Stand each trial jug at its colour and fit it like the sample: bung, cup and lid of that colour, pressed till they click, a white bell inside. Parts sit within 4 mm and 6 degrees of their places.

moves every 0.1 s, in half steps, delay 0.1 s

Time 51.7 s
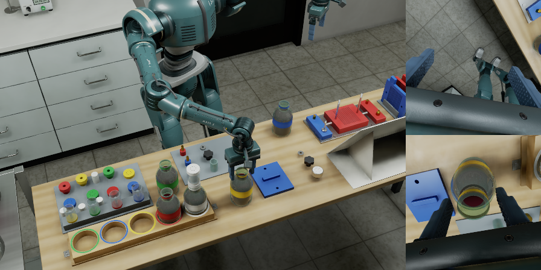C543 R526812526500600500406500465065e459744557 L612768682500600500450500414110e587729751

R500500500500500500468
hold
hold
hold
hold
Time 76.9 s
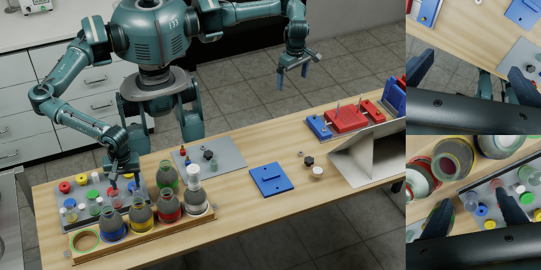C543 R433797510500600499401500489065e369738548 L576768598500600500419500441110e581729671

R567494592
R567500592
R567504592
R564504588
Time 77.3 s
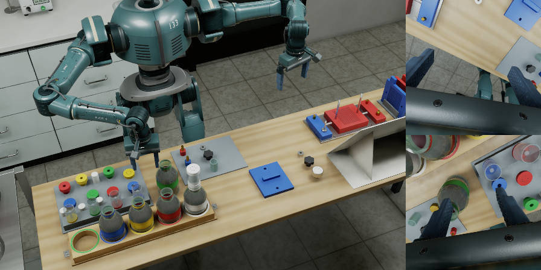C543 R446797527500600500401500489065e373738547 L576768598500600500419500441110e581729671

R560502583
R547502566
R532502547
R515502525
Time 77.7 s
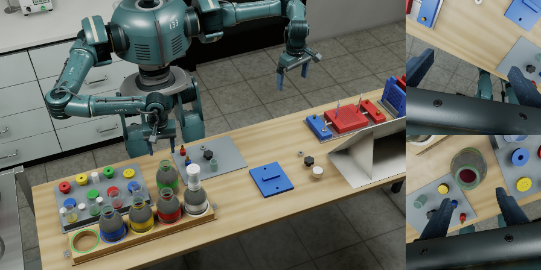C543 R459798544500600500401500489065e384740544 L576768598500600500419500441110e581729671

hold
hold
hold
hold
R500508479e502496499
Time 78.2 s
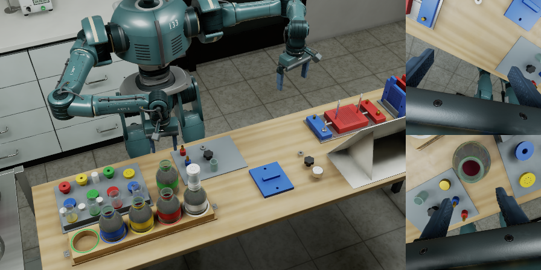C543 R459798545500600500401500489065e385740544 L576768598500600500419500441110e581729671

R502518462
R500534463
R501544473
R500544485
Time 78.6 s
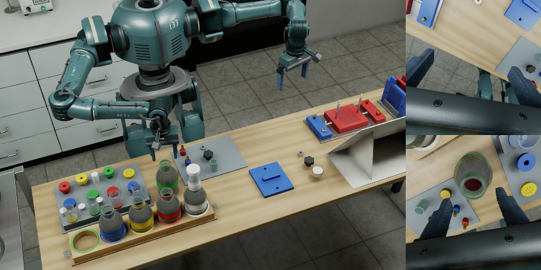C543 R459804538500600500401500489065e385742544 L576768598500600500419500441110e581729671

R501538496
R500532500
R500524500
R500512500
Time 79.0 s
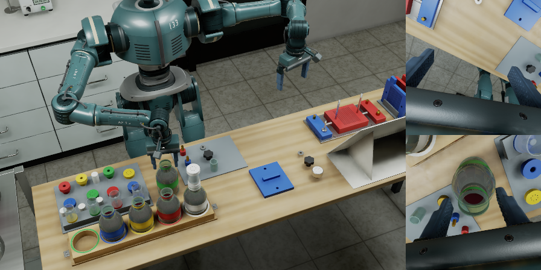C543 R459811538500600500401500489065e386745545 L576768598500600500419500441110e581729671

hold
hold
R500500500500500500468
hold
hold
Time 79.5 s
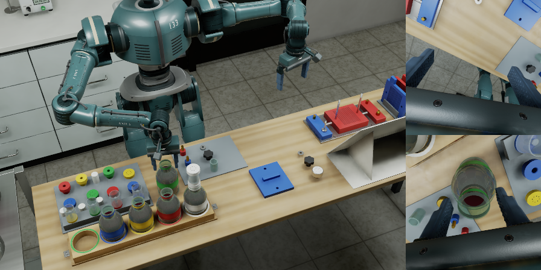C543 R459812538500600500401500489058e386746545 L576768598500600500419500441110e581729671

hold
hold
hold
hold
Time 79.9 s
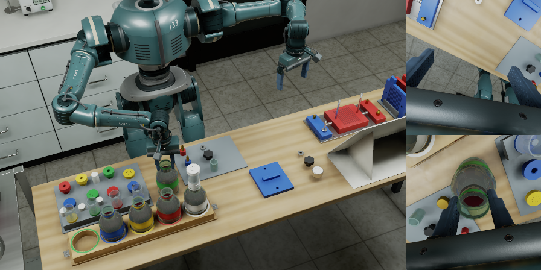C543 R459812538500600500401500489041e386746545 L576768598500600500419500441110e581729671

hold
R500476500
R498448499500502500500
R490416494e484454496
R475398490498502501500
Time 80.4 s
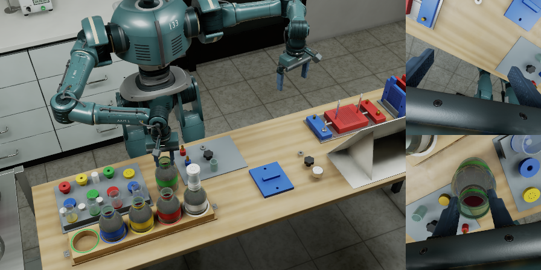C543 R458803537500600500401500489041e384741544 L576768598500600500419500441110e581729671

R455398479498504501500
R438412469500504500500
R421432462500504500500
R413448455
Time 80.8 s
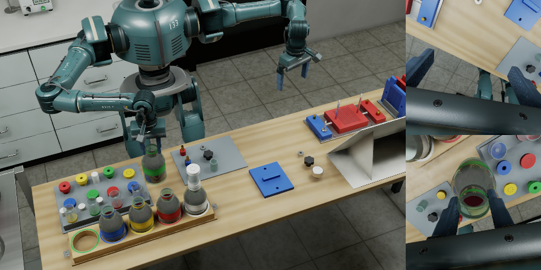C543 R448786532500600500400500492041e376734546 L576768598500600500419500441110e581729671

R408468453500504500500
R405482447500506500500e430490532
R402496446e436496532
R404500445498504501500e444498532
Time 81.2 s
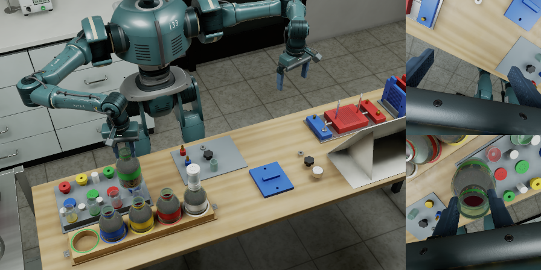C543 R427781522500600500400500495041e361731551 L576768598500600500419500441110e581729671

R407504447498504501500e452500530
R407504447500504500500e458504528
R405504447500504500500e467504524
R405502447500504500500e473500522
